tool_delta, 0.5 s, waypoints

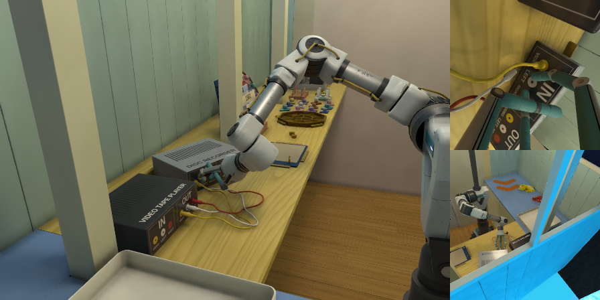R -70 517 1065, -53 58 62, -37 -82 44, 48, tips 0 52 156, 17 10 199, -17 10 199. Camera 553, -1 36 93, 100 3 0

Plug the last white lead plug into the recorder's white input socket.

R496479484494507495501t500500501i500500500m500500500
